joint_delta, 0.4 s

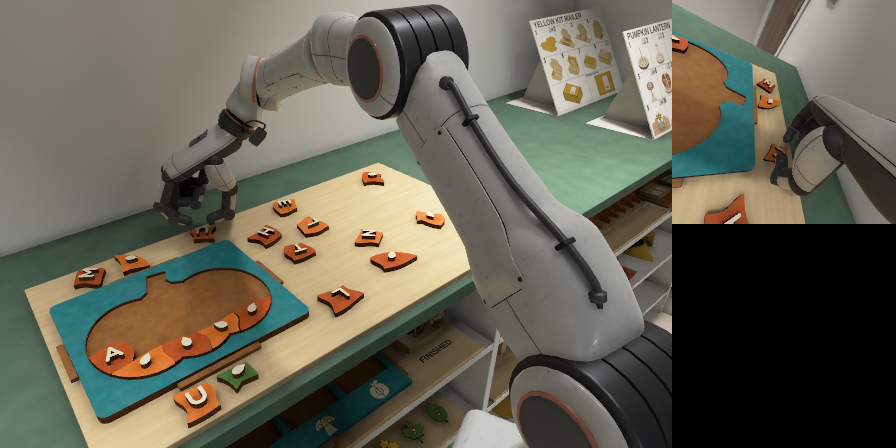R joints 31 46 64 23 72 -107, 745 -247 841, 3 3 -100, 79 61 4, 11, tips 24 44 155, 25 90 156, 9 62 105, -14 57 94, -30 55 84. Torso joints 397. Base. Camera 110 336 1313, 43 -75 -50, -87 -49 -3

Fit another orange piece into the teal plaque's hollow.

R499502504506487499501t500499499i500500500m500499500r500500500l500500500 B500500500
